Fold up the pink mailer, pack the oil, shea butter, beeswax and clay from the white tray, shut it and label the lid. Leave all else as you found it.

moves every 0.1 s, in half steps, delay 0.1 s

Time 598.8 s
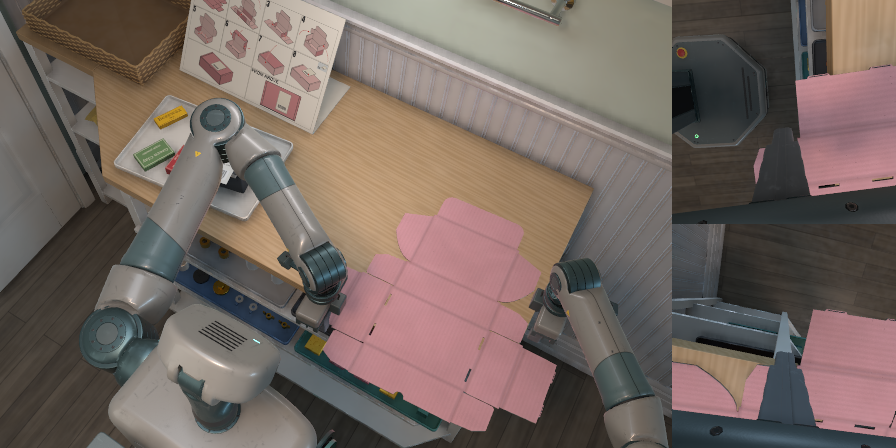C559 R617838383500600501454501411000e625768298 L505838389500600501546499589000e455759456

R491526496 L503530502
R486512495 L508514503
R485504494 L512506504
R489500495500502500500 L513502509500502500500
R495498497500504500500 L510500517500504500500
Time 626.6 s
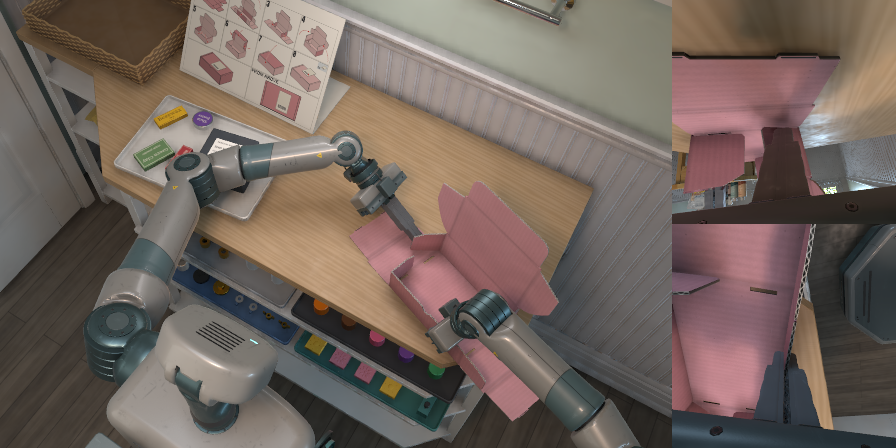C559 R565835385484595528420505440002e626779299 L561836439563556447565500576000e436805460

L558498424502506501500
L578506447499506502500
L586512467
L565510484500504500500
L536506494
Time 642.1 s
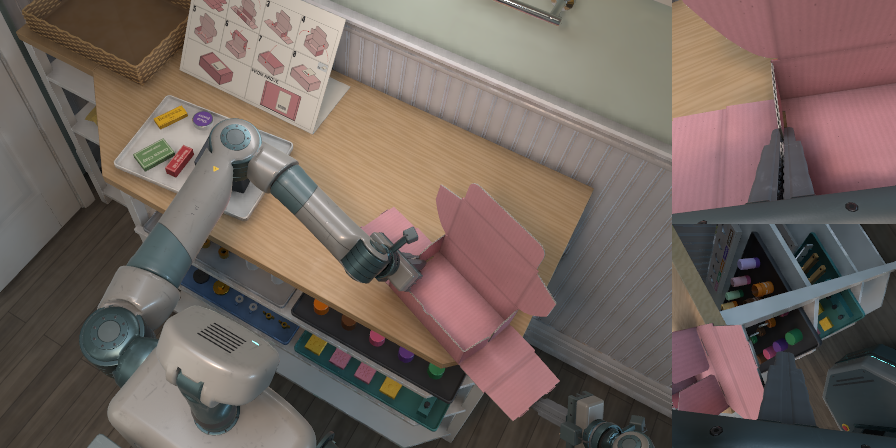C559 R613853356454566560503568427000e613782241 L560840429551576539560500420002e461772455

R499392504495486479500
R497384508493484475500
R491388520491476467500
R481394531490466459524e529494557 Le502514497
R466406535487460452500
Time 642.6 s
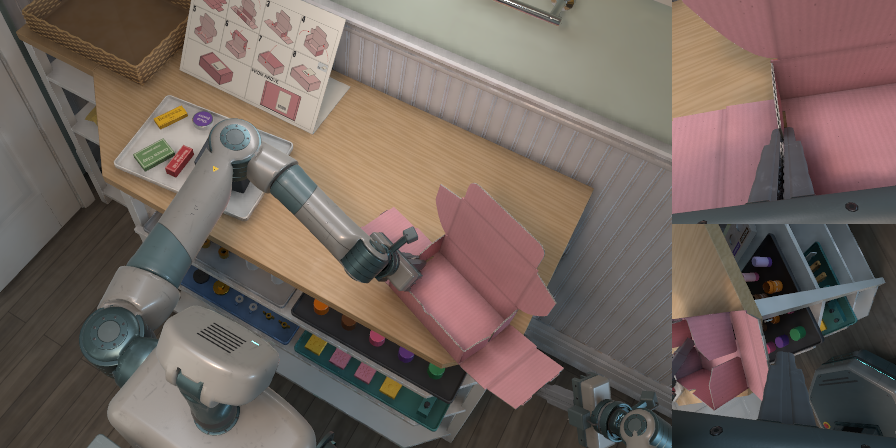C559 R613832358460576551523562425000e614780244 L560840429552576539560500420002e461772455

R456418532481458450540
R450432536474468457524
R453444543467482463525e544480640 Le504516498
R453456553464494468500
R450466561461498468514
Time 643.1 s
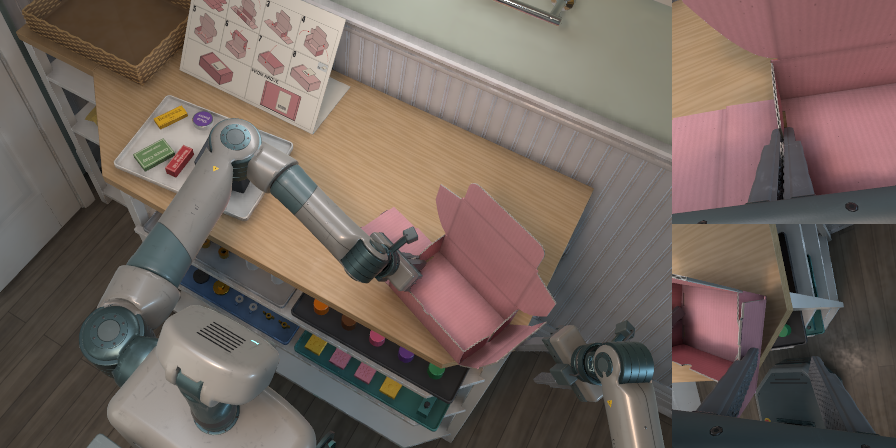C559 R605817365477593530556537426068e623777267 L560840429552576539560500420002e461772455

R451480563462498471500
R452494562465498473500
R457510555472500478500
R460524547477500481500
R468534536485500490500
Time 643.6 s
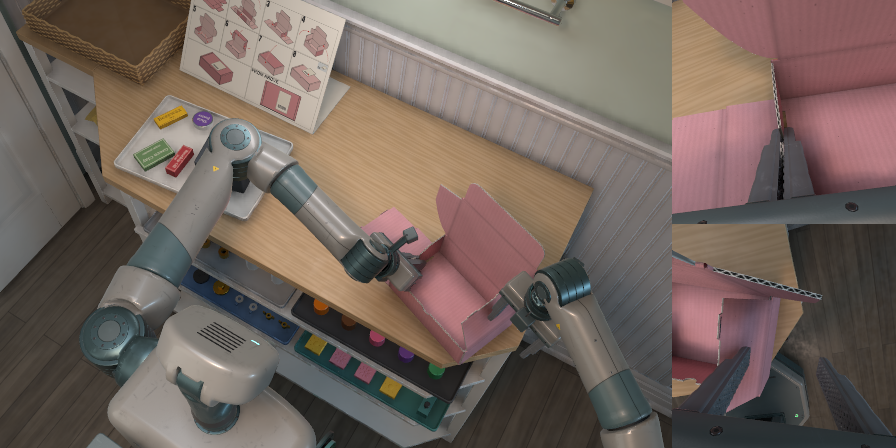C559 R595815377496600505560506421081e625771300 L560840429552576539560500420002e461772455

R477540526
R483542520
R486542517500500500496
R488540514
R491536509500500500484
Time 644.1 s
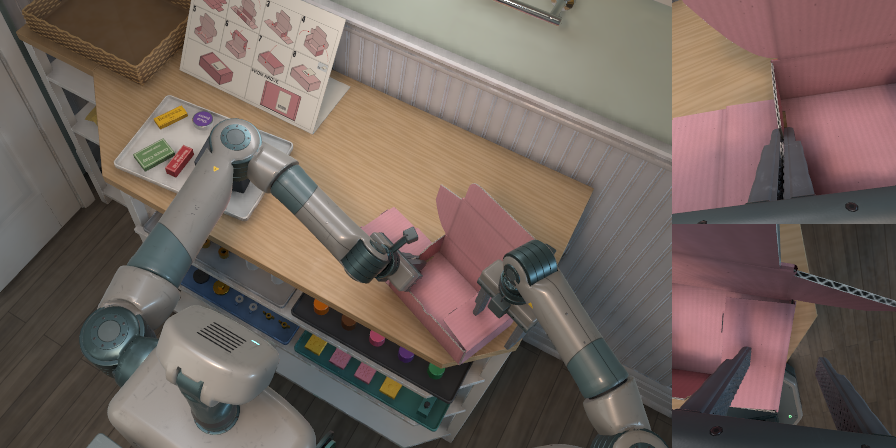C559 R591823383500600500561500420077e625774307 L560840429552576539560500420002e461772455

R491534509
R491534509500498500485
R491536509
R494536505500500500490e499510504
R496536502
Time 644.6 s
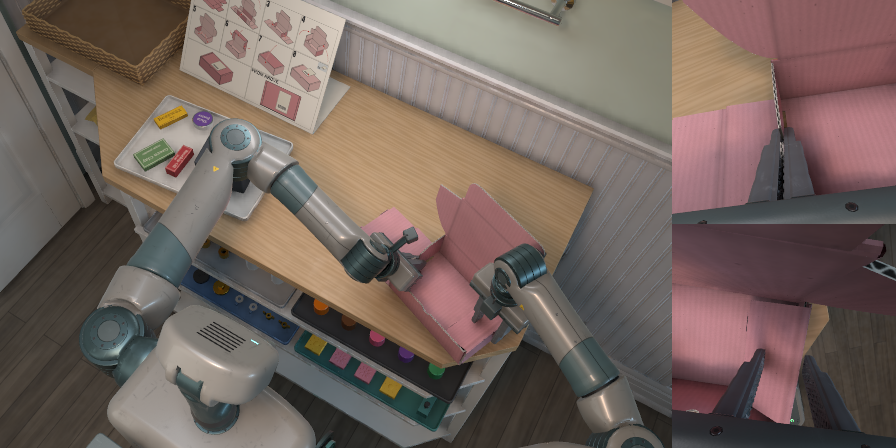C559 R590830385499600500561501421037e624777308 L560840429552576539560500420002e461772455

R498538499500500500495
R501542496
R498540499
R500528497
R500516497499500502482
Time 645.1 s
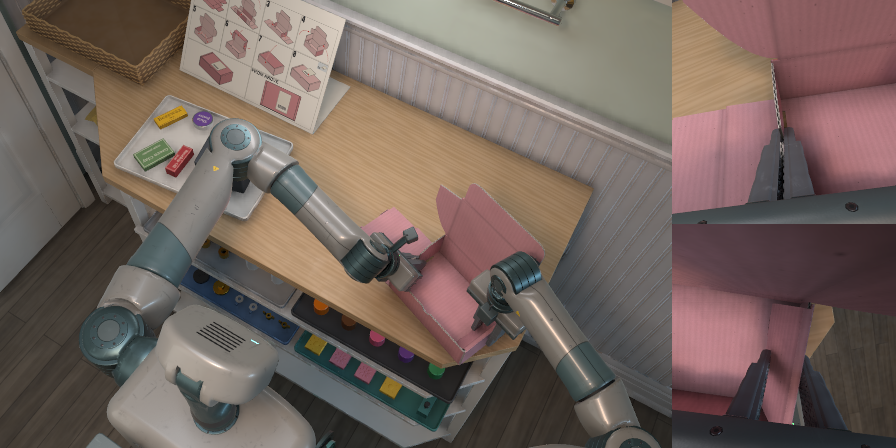C559 R590837384500600500561500421032e625780307 L560840429552576539560500420002e461772455

R502504494
R503500492500500500490
R504498491498500499490
R504496491497500498490
R503496492497500498490
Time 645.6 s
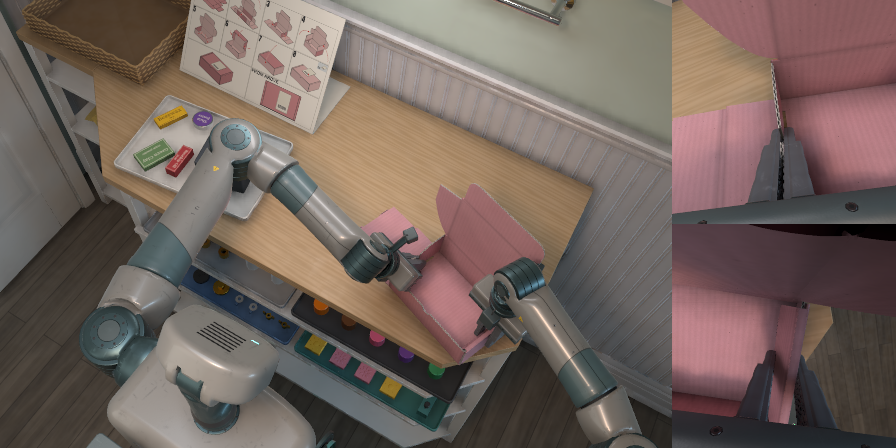C559 R591837383498600502561502420018e625780304 L560840429552576539560500420002e461772455

R501500496497498498492
R498508499498498499493
R497518500498498499495
R497528500500500500500
R497536500
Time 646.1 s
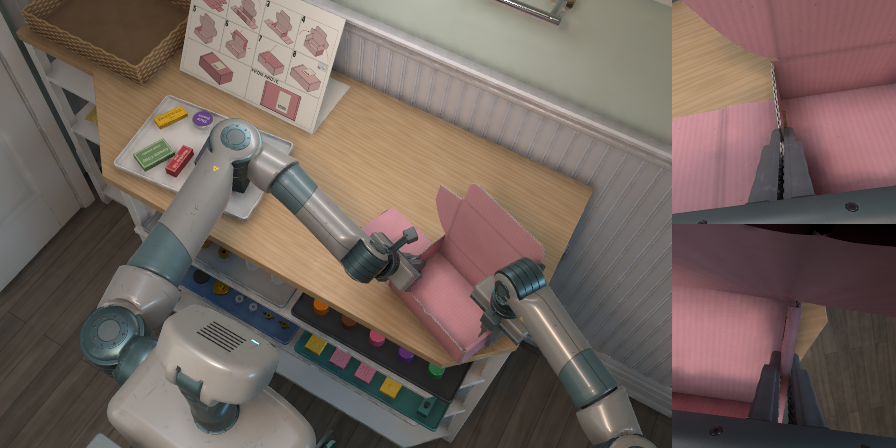C559 R592837382499600500561500420008e625780305 L560840429552576539560500420002e461772455

R497538500
hold
hold
R497538500
hold
